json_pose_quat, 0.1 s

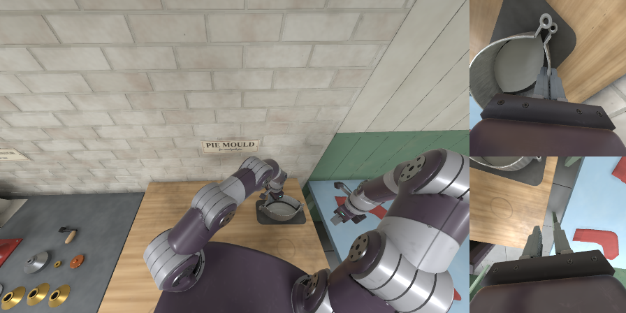R 367 -340 1047, -1 0 -100, 64 -77 -1, 26. L 481 -79 893, 0 -2 -100, 75 66 -1, 7. Base. Camera 20 17 1709, 66 17 -74, 24 -97 0
{"right": {"position": [0.367, -0.340, 1.047], "rotation": [0.002, -0.941, -0.339, 0.002], "gripper": 0.026}, "left": {"position": [0.481, -0.079, 0.893], "rotation": [0.006, 0.411, 0.912, -0.007], "gripper": 0.007}, "base": [0.000, 0.000, 0.000]}

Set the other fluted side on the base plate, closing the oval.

{"left": {"position": [0.474, -0.080, 0.892], "rotation": [0.007, 0.410, 0.912, -0.010], "gripper": 0.000}}
